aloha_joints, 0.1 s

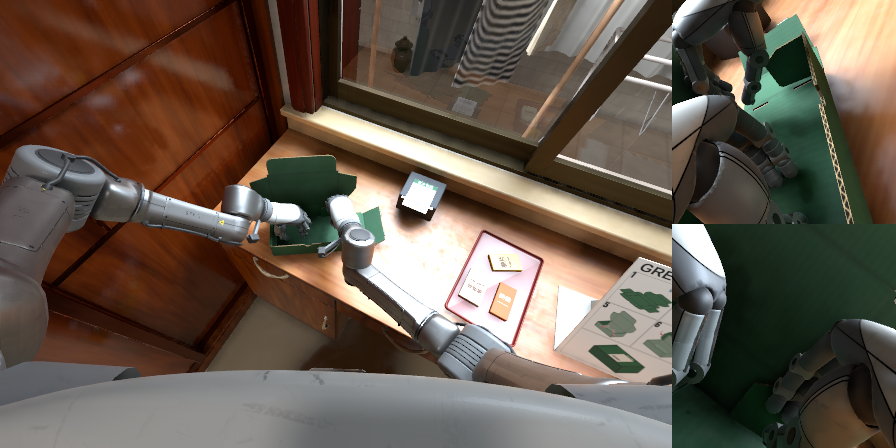R joints 15 4 -44 64 -56 -26 80, 631 30 50, 45 13 -88, 85 24 47, 8, tips 16 38 134, 25 63 135, 7 62 135, -11 64 131. L joints 56 42 -111 82 34 -1 32, 571 148 19, 1 -1 -100, -39 92 -1, 31, tips 15 -28 134, 25 -75 135, 7 -75 136, -11 -76 131. Torso joints 931. Base. Head 2 58. Camera 120 4 816, 53 2 -85, 4 -100 0
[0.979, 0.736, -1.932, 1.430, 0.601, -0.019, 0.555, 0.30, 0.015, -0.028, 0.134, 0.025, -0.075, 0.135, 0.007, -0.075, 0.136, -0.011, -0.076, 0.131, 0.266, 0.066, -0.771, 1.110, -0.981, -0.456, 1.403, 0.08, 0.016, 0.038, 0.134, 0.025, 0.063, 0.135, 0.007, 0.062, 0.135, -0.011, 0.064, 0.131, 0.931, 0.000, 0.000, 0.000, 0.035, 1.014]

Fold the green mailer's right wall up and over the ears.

[0.945, 0.722, -1.912, 1.396, 0.596, 0.006, 0.542, 0.15, 0.016, -0.035, 0.133, 0.025, -0.074, 0.135, 0.007, -0.075, 0.136, -0.011, -0.075, 0.131, 0.293, 0.188, -0.859, 1.224, -0.769, -0.389, 1.263, 0.09, 0.017, 0.038, 0.134, 0.025, 0.062, 0.135, 0.007, 0.064, 0.136, -0.011, 0.064, 0.131, 0.931, 0.000, 0.000, 0.000, 0.035, 1.014]
